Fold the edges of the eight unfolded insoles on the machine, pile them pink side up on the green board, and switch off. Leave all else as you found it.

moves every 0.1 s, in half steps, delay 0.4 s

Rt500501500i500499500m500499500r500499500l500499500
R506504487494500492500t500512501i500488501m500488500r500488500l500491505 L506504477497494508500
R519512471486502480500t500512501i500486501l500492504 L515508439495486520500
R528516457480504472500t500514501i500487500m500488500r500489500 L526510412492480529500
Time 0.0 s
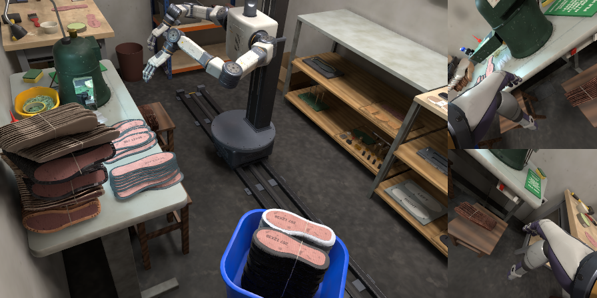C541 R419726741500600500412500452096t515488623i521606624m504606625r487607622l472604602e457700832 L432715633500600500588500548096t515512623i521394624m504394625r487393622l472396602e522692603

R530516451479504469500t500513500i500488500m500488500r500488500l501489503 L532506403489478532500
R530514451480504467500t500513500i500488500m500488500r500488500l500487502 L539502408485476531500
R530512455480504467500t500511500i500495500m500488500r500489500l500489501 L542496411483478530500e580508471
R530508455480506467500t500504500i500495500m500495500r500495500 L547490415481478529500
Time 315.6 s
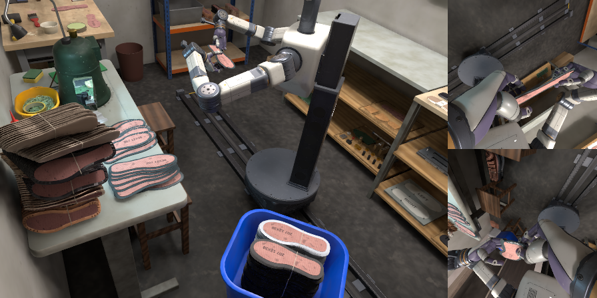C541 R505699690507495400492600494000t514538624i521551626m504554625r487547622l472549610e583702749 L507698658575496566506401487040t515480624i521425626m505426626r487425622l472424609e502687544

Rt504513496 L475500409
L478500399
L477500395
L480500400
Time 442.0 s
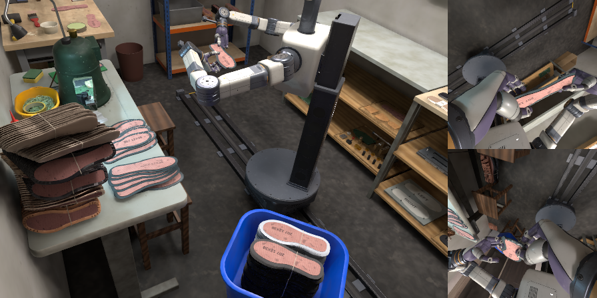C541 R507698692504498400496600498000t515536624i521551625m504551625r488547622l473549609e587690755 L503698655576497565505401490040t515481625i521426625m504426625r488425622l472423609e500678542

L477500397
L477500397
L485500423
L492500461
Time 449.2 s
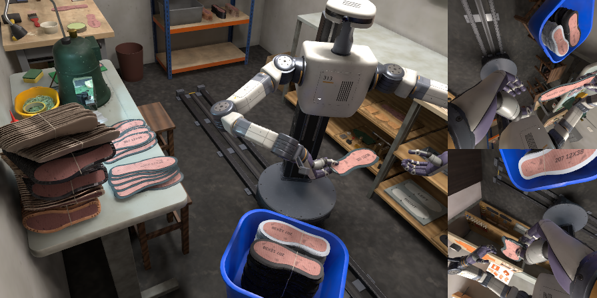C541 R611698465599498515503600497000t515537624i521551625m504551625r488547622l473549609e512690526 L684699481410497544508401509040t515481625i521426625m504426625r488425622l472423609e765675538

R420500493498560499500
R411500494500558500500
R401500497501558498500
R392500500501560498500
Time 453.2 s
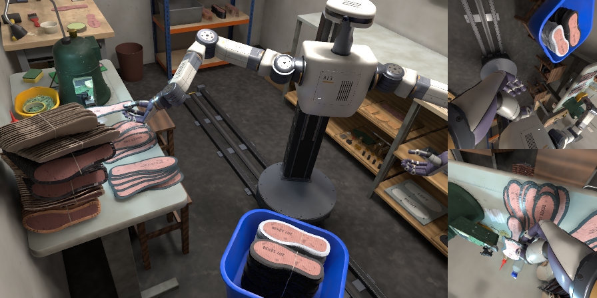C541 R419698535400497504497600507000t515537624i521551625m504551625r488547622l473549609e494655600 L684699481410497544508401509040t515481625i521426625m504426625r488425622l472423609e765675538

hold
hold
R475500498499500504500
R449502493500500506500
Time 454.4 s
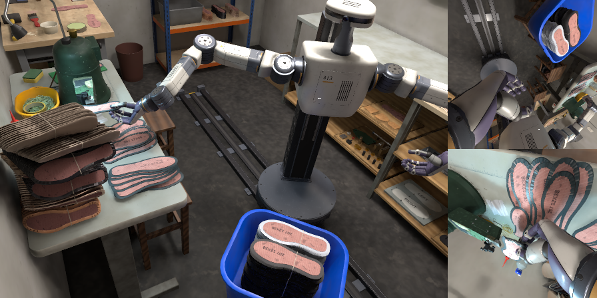C541 R404699533401491504491599506000t515537624i521551625m504551625r488547622l473549609e492658594 L684699481410497544507401509040t515481625i521426625m504426625r488425622l472423609e765675538

R436500484
R440500483
R452500485500500500500
R462500489
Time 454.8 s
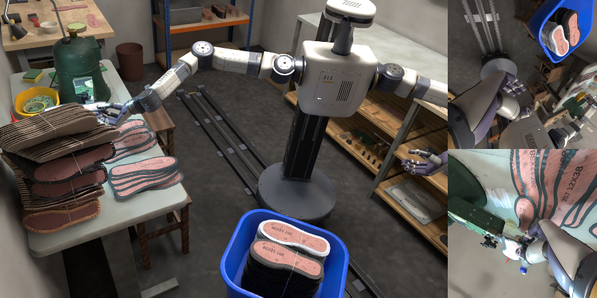C541 R390699530401486505486599506000t515537624i521551625m504551625r488547622l473549609e490665583 L684699481410497544507401509040t515481625i521426625m504426625r488425622l472423609e765675538

R467498491
R473500493
R482500504500496500500
R492502518500492500500
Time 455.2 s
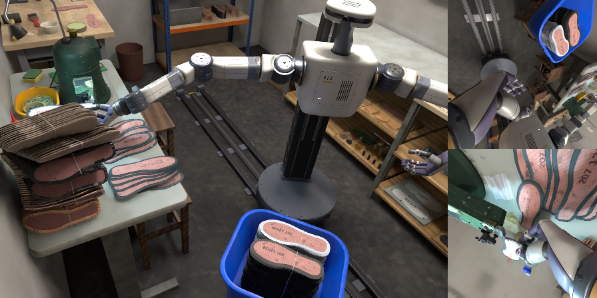C541 R379699528401485505485599505000t515537624i521551625m504551625r488547622l473549609e490672571 L684699481410497544507401509040t515481625i521426625m504426625r488425622l472423609e765675538

R498502523500492500500
R502504513
R501504504500496500500
R501504504500496500500
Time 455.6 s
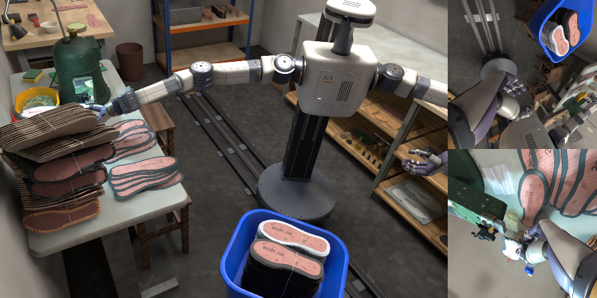C541 R374699527401485504485599505000t515537624i521551625m504551625r488547622l473549609e491673568 L684699481410497544507401509040t515481625i521426625m504426625r488425622l472423609e765675538

R500500513500494500500
R500500517500494500500
R499500515500492500500
R500500513500492500500
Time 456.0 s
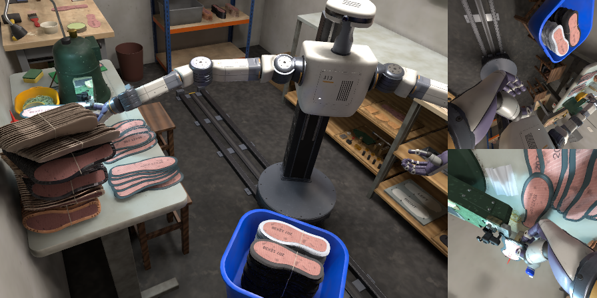C541 R374700530401485500485599505000t515537624i521551625m504551625r488547622l473549609e490672571 L684699481410497544508401509040t515481625i521426625m504426625r488425622l472423609e765675538

R501500515500492500500
R501500515500492500500
R503500516
R506500508
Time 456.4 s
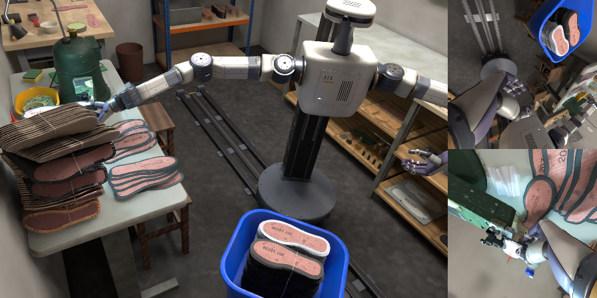C541 R374700532401485496485599504000t515537624i521551625m504551625r488547622l473549609e490670576 L684699481410497544508401509040t515481625i521426625m504426625r488425622l472423609e765675538

R507500505t502513495m500495497
R509500499500502500500
R511500498500504500500
R511500498500506500500
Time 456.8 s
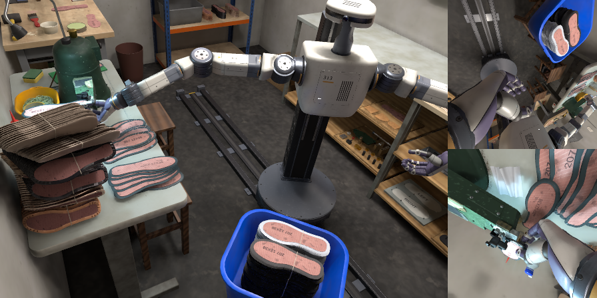C541 R375700534402485491485599504000t515536624i521551625m504551625r488547622l473549609e490667581 L684699481410497544508401509040t515481625i521426625m504426625r488425622l472423609e765675538

R515500501
R518502504
R519500507500502500500
R517500506500506500500
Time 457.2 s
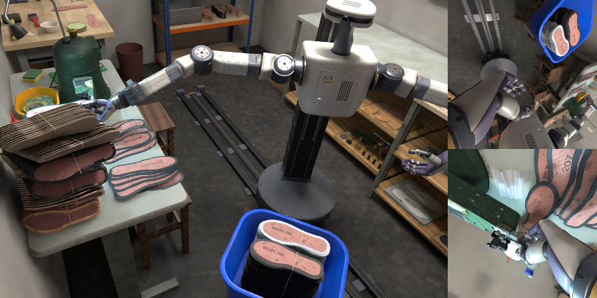C541 R377700535401485493485599504000t515536624i521551625m504551625r488547622l473549609e490665583 L684699481410497544508401509040t515481625i521426625m504426625r488425622l472423609e765675538

R512500502500516500500
R509502499500526500500
R506500496500532500500
R506500496500534500500
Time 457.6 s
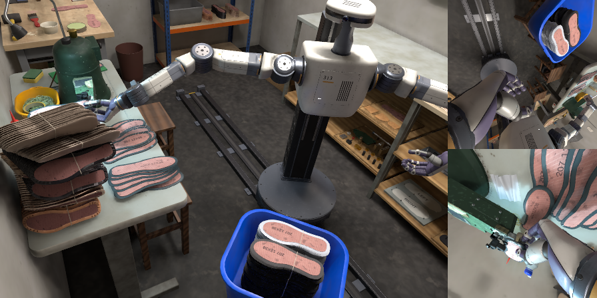C541 R380700536401485495485599504000t515536624i521551625m504551625r488547622l473549609e490663585 L684699481410497544508401509040t515481625i521426625m504426625r488425622l472423609e765675538

R508500496499532502500
R512502496499530502500
R518502498500522500500
R522500499500514500500m501497499
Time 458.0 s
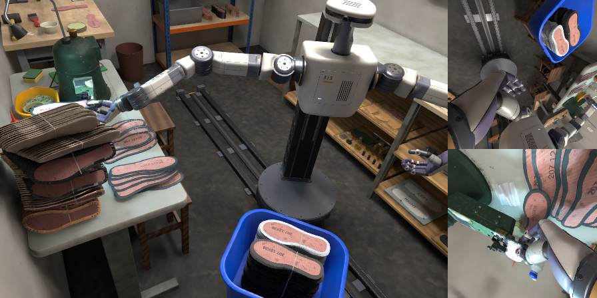C541 R381700536402485509486599507000t515536624i521551625m504551625r488547622l473549609e490667580 L684699481410497544507401509040t515481625i521426625m504426625r488425622l472423609e765675538

R524498504499502502500
R525500507499492502500
R518500510500490500500
hold
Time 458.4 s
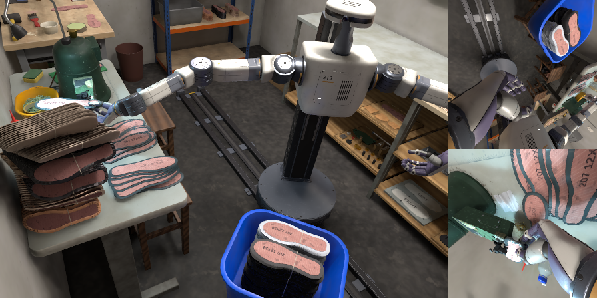C541 R384700536405485528487599509000t515536624i521551625m503551625r488547622l473549609e490672571 L684699481410497544507401509040t515481625i521426625m504426625r488425622l472423609e765675538

hold
hold
hold
hold
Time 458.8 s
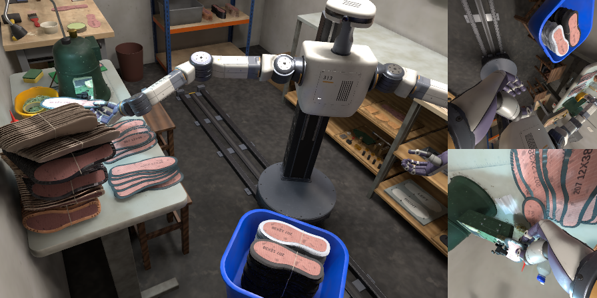C541 R388700537405485526487599509000t515536624i521551625m504551625r488547622l473549609e490669577 L684699481410497544508401509040t515481625i521426625m504426625r488425622l472423609e765675538

R511500506500492500500
R521500514500484500500
R529500521500480500500e504462567
R529500521500482500500e509464560
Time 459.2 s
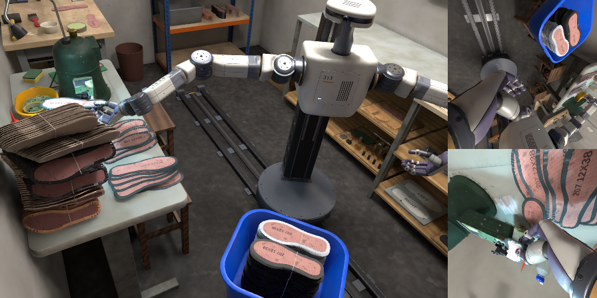C541 R388700537405485526487599509000t515536624i521551625m504551625r488547622l473549609e490668578 L684699481410497544508401509040t515481625i521426625m504426625r488425622l472423609e765675538

R528502518498482499500e509468554
R525500519500482500500t500512496m500495498
R526502522500480500500
R523500525500480500500
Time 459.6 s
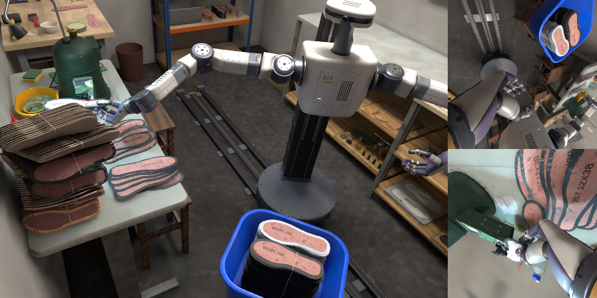C541 R392700540402485516486599507000t515537624i521552625m504551625r488547622l473549609e491661589 L684699481410497544508401509040t515481625i521426625m504426625r488425622l472423609e765675538

R524502523500482500500
R522498521500486500500
R524502515501490498500
R523500512500494500500
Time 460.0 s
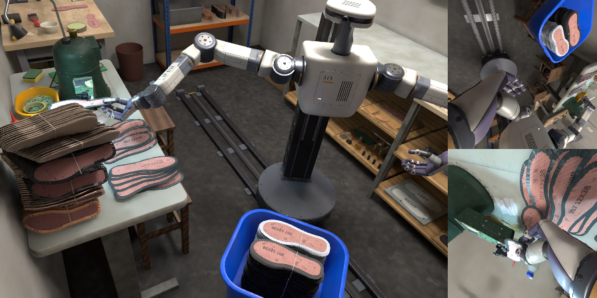C541 R397700543401485503485599505000t515536624i521551625m504551625r488547622l473549609e494654599 L684699481410497544508401509040t515481625i521426625m504426625r488425622l472423609e765675538

R523502506500496500500
R520498503
R522500499500502500500
R520498496500506500500
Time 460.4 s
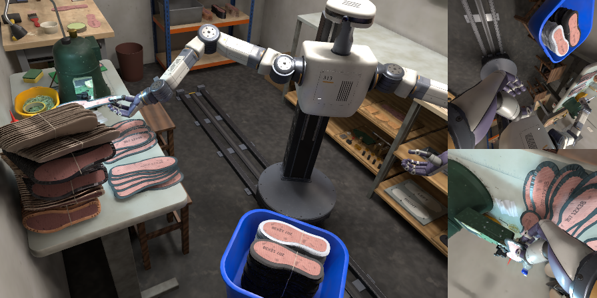C541 R402700547401485494485599504000t515536624i521551625m504551625r488547622l473549609e497650606 L684699481410497544508401509040t515481625i521426625m504426625r488425622l472423609e765675538

R522502493500508500500
R520500492500510500500
R521500488500512500500
R518500485500516500500
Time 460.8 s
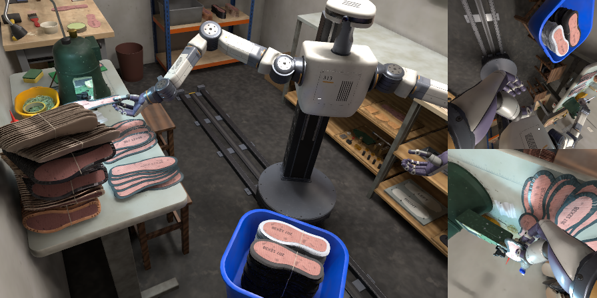C541 R405700547401485493485599503000t515536624i521551625m504551625r488547622l473549609e498649608 L684699481410497544507401509040t515481625i521426625m504426625r488425622l472423609e765675538

R519500481500518500500
R518502479500518500500
R517500481499516502500
R517502483500516500500
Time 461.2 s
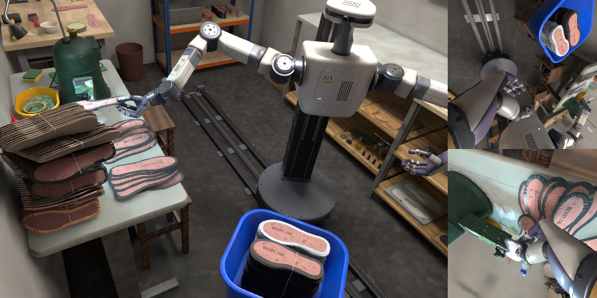C541 R409700546401486500486599504000t515536624i521551625m504551625r488547622l473549609e497650606 L684699481410497544507401509040t515481625i521426625m504426625r488425622l472423609e765675538

R517500483500516500500
R515502480500516500500
R515500480499516502500
R515502480500516500500
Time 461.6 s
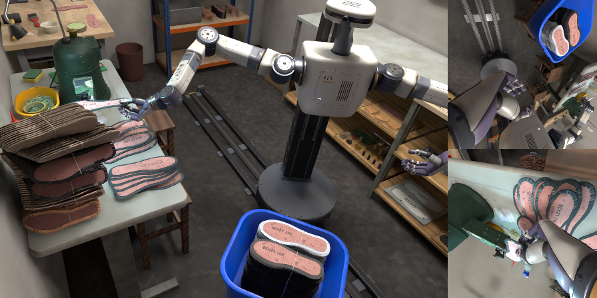C541 R413700542402485512486599506000t515536624i521551625m504551625r488547622l473549609e494654599 L684699481410497544507401509040t515481625i521426625m504426625r488425622l472423609e765675538

R514500484502514501500
R514502484500512500500
R513500488499510502500
R515500493500508500500
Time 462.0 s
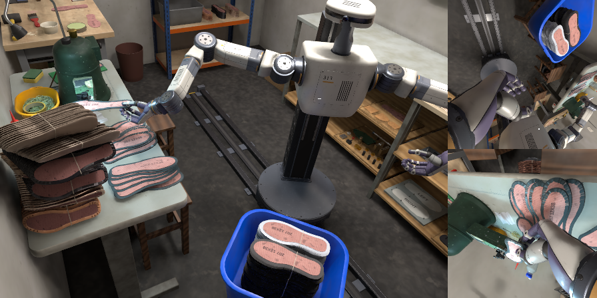C541 R417700539404485523487599508000t515536624i521551625m504551625r488547622l473549609e492658593 L684699481410497544507401509040t515481625i521426625m504426625r488425622l472423609e765675538

R515498499
R518500504
R516500508
R517500506
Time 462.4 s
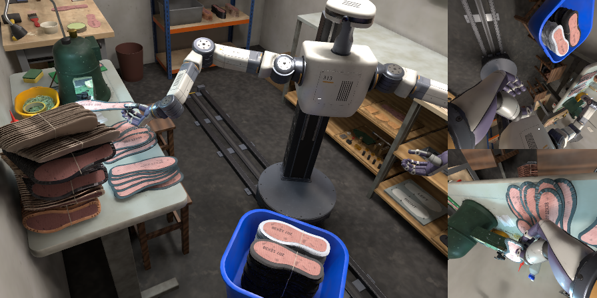C541 R419700537406485531487599509000t515536624i521551625m504551625r488547622l473549609e491661589 L684699481410497544507401509040t515481625i521426625m504426625r488425622l472423609e765675538

R514500507500498500500
R516500508500496500500
R515500512
R516500510
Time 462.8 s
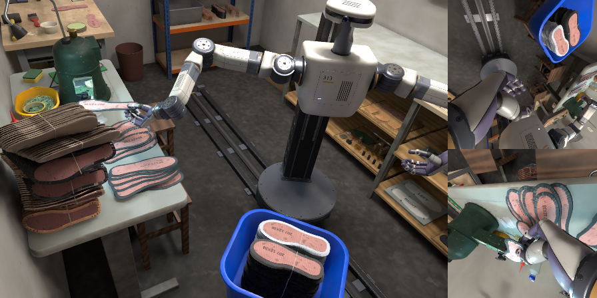C541 R422700537406485532488599509000t515536624i521551625m504551625r488547622l473549609e491660590 L684699481410497544508401509040t515481625i521426625m504426625r488425622l472423609e765675538

R513500506
R514500503
R514500503
R513500505
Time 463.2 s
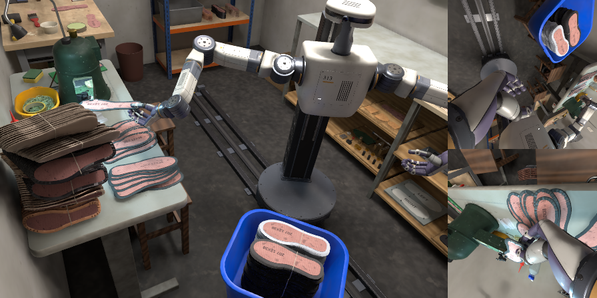C541 R425700539406485530487599509000t515536624i521551625m504551625r488547622l473549609e492658593 L684699481410497544508401509040t515481625i521426625m504426625r488425622l472423609e765675538

R511500504500502500500
R512500502500504500500
R508500501
hold
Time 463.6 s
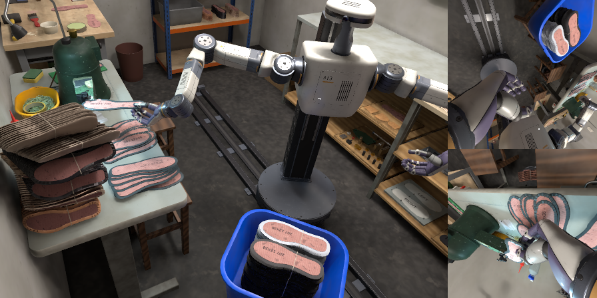C541 R428700540406485530487599509000t515536624i521551625m504551625r488547622l473549609e492657594 L684699481410497544507401509040t515481625i521426625m504426625r488425622l472423609e765675538

hold
hold
hold
hold
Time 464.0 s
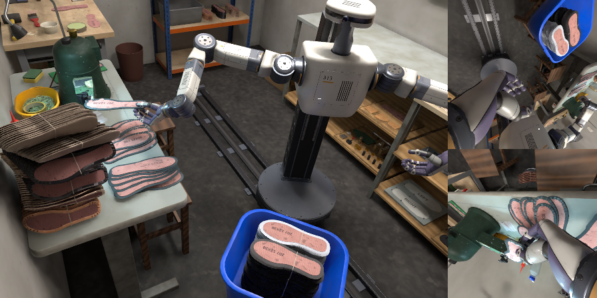C541 R430700541406485532488599509000t515536624i521551625m504551625r488547622l473549609e492657594 L684699481410497544507401509040t515481625i521426625m504426625r488425622l472423609e765675538

R499500502
hold
Rt502513496m500495497
hold
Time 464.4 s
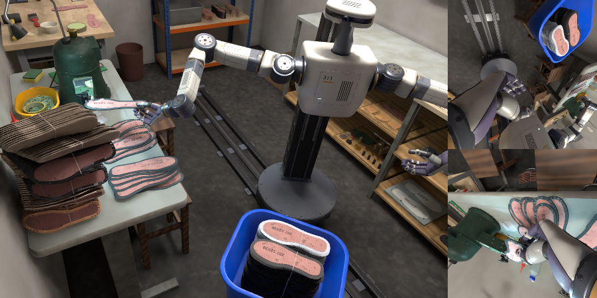C541 R430700541406485532488599509000t515536624i521551625m504551625r488547622l473549609e492657594 L684699481410497544508401509040t515481625i521426625m504426625r488425622l472423609e765675538

hold
hold
R517498489499502502500
R534496480
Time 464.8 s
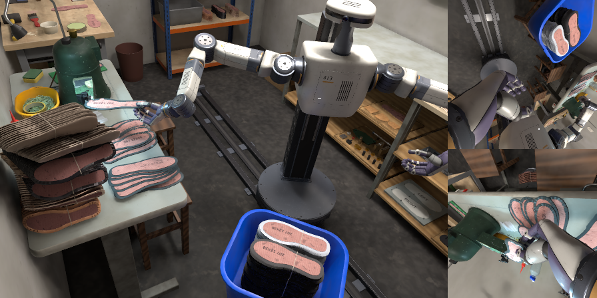C541 R430700541406485532488599509000t515536624i521551625m504550625r488547622l473549609e492657594 L684699481410497544508401509040t515481625i521426625m504426625r488425622l472423609e765675538

R549494475
R557488477
R565484483
R567480485500496500500
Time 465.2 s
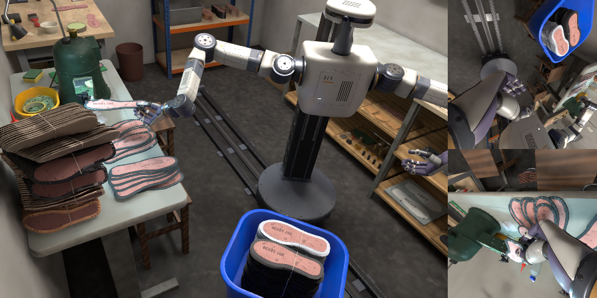C541 R430700541407485532487599509000t515536624i521551625m503550625r488547622l473549609e492657594 L684699481410497544507401509040t515481625i521426625m504426625r488425622l472423609e765675538

R553484476498482499500
R533492467499468497500
R515500457499454497500
R508506452499446496500e510484533
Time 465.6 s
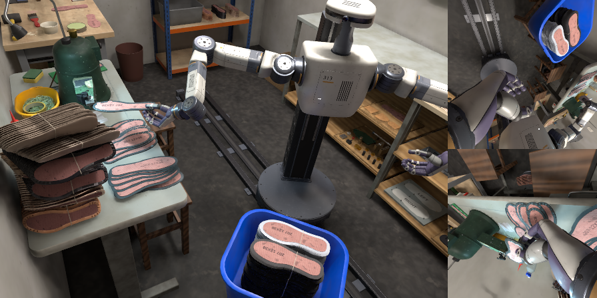C541 R442698536407485532487599509000t515536624i521551625m503550625r488547622l473549609e492659592 L684699481410497544507401509040t515481625i521426625m504426625r488425622l472423609e765675538

R512510447498440495500
R521510446498440495500
R533510448499440496500
R543510449502440494500
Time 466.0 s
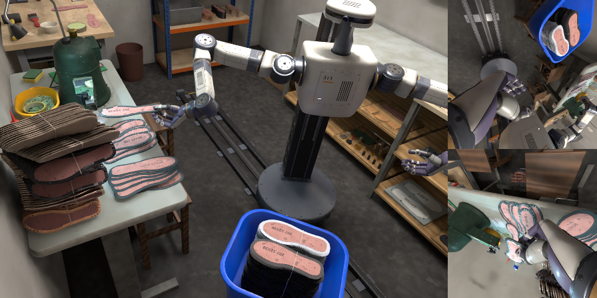C541 R449696529402487514487599506000t515536624i521551625m503550625r488547622l473549609e492657594 L684699481410497544508401509040t515481625i521426625m504426625r488425622l472423609e765675538

R554508453502438494500
R561508458500438494500
R570508463500440494500
R577510468502440494500
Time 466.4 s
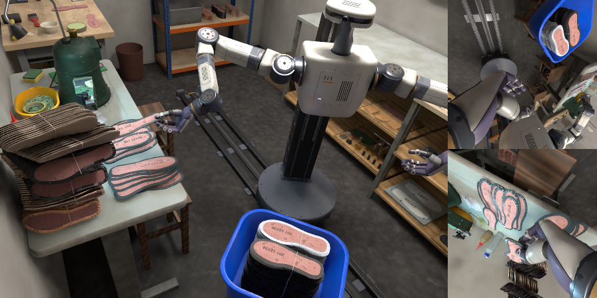C541 R453698517404490474489599500000t515536624i521551625m503550625r488547622l473549609e495653602 L684699481410497544508401509040t515481625i521426625m504426625r488425622l472423609e765675538

R584510476503440497500
R593508484503438497500t500512496i499494498
R598508492504440495500e525480538
R594508497504444495500e523494538
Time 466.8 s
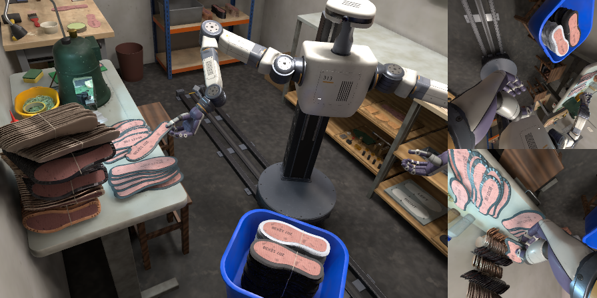C541 R468700506425494434495600497000t515536624i521551625m503550625r488547622l473549609e499646610 L684699481410497544508401509040t515481625i521426625m504426625r488425622l472423609e765675538

R562506498501462498500
R528502499
R504500499
hold
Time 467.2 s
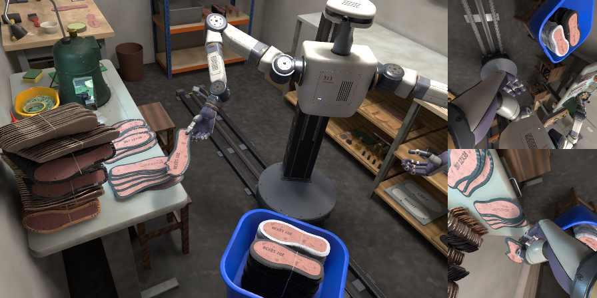C541 R485702502454497411498600498000t515536624i521551626m503550625r488547622l473549609e503643616 L684699481410497544508401509040t515481625i521426625m504426625r488425622l472423609e765675538

hold
hold
hold
hold
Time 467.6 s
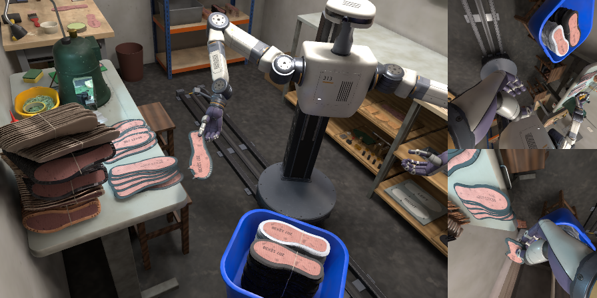C541 R494703501469498405499600498000t515536624i521551626m503550625r488547622l473549609e505643619 L684699481410497544507401509040t515481625i521426625m504426625r488425622l472423609e765675538

hold
hold
hold
hold
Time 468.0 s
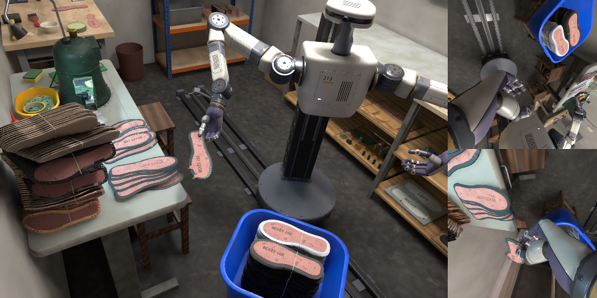C541 R494703502469498405499600498000t515536624i521551626m503550625r488547622l473549609e505643619 L684699481410497544508401509040t515481625i521426625m504426625r488425622l472423609e765675538

hold
hold
hold
hold
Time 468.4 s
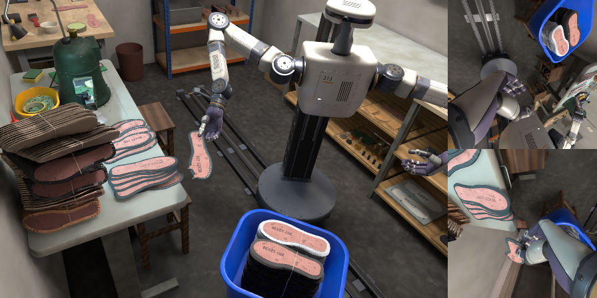C541 R494703502469498405499600498000t515536624i521551626m503550625r488547622l473549609e505643619 L684699481410497544508401509040t515481625i521426625m504426625r488425622l472423609e765675538

hold
hold
hold
hold
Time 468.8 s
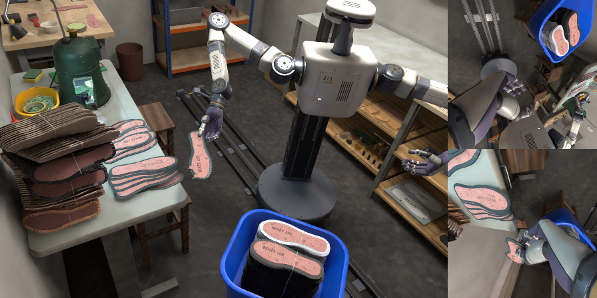C541 R494703502469498405499600498000t515536624i521551626m503550625r488547622l473549609e505643619 L684699481410497544508401509040t515481625i521426625m504426625r488425622l472423609e765675538

hold
hold
hold
hold
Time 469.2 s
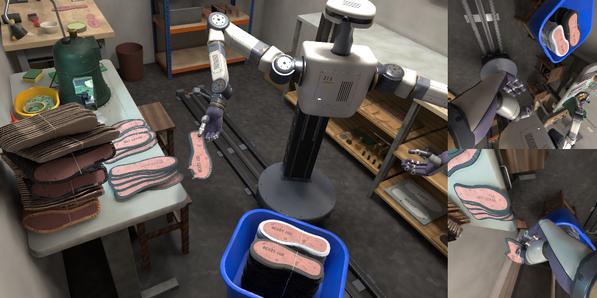C541 R494703502469498405499600498000t515536624i521551626m503550625r488547622l473549609e505643619 L684699481410497544508401509040t515481625i521426625m504426625r488425622l472423609e765675538

hold
hold
hold
hold
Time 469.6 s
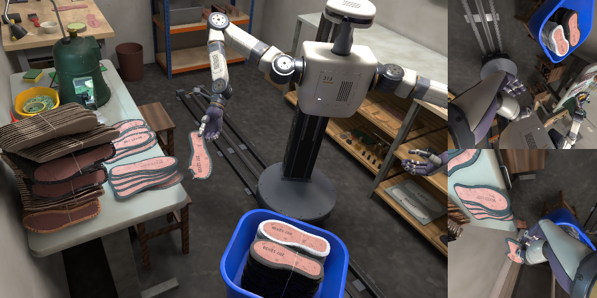C541 R494703502469498405499600498000t515536624i521551626m503550625r488547622l473549609e505643619 L684699481410497544508401509040t515481625i521426625m504426625r488425622l472423609e765675538

hold
hold
Rt500512496i500493497m501496498
hold
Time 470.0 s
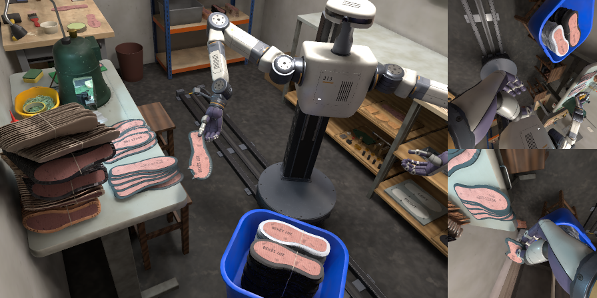C541 R494703502469498405499600498000t515536624i521551626m503550625r488547622l473549609e505643619 L684699481410497544508401509040t515481625i521426625m504426625r488425622l472423609e765675538

hold
hold
hold
hold
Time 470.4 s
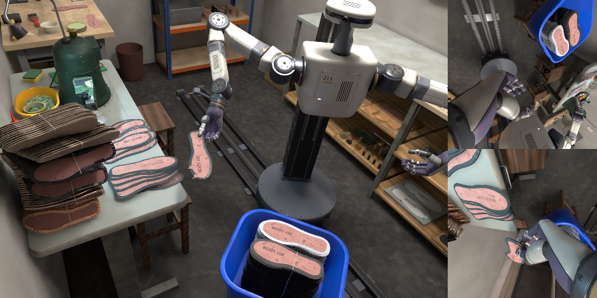C541 R494703502469498405499600498000t515536624i521551625m503551625r488547622l473549609e505643619 L684699481410497544508401509040t515481625i521426625m504426625r488425622l472423609e765675538

hold
hold
hold
hold
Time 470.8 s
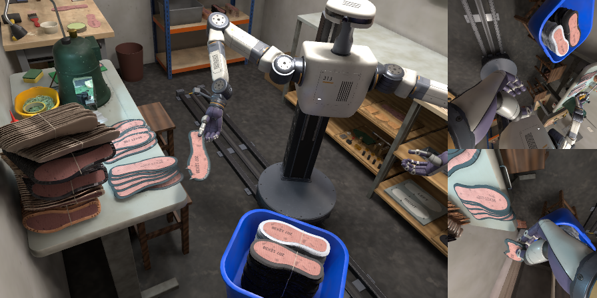C541 R494703502469498405499600498000t514536624i522551625m504551625r488547622l473549609e505643619 L684699481410497544508401509040t515481625i521426625m504426625r488425622l472423609e765675538

hold
hold
hold
hold
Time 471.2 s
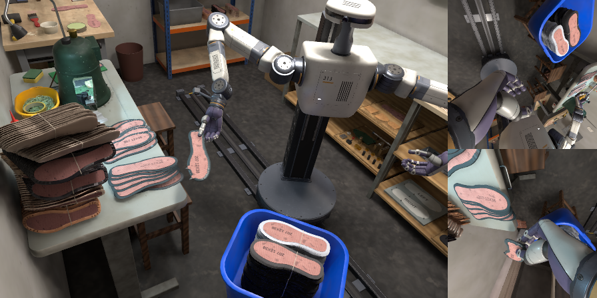C541 R494703502469498405499600498000t514536624i522551625m504551625r488547622l473549609e505643619 L684699481410497544508401509040t515481625i521426625m504426625r488425622l472423609e765675538

hold
R463488502499522502500
R428478505499542504500
R412472510498554506500
